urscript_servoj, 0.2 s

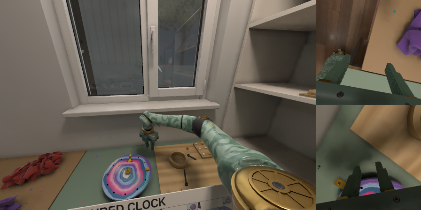R joints 85 58 -80 77 -134 103 68, 556 -440 89, 1 -7 -100, -99 -16 0, 30. L joints 92 44 -72 79 124 -124 -52, 585 306 182, 0 0 -100, 78 -63 -1, 70. Torso joints 260. Base. Camera 161 -70 575, 62 -70 -35, -75 -66 0
servoj([1.4755, 1.0122, -1.3913, 1.3502, -2.3355, 1.7897, 1.1892]) # right
rq_move(186) # right
servoj([1.6011, 0.7632, -1.2642, 1.3756, 2.1716, -2.1657, -0.9134]) # left
rq_move(92) # left
set_torso([0.260])
set_base([0.000, 0.000, 0.0000])

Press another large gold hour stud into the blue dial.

servoj([1.4446, 1.1577, -1.3839, 1.4230, -2.3293, 1.7576, 1.1647]) # right
servoj([1.6009, 0.7630, -1.2643, 1.3751, 2.1708, -2.1657, -0.9138]) # left
set_base([0.000, 0.000, -0.0003])
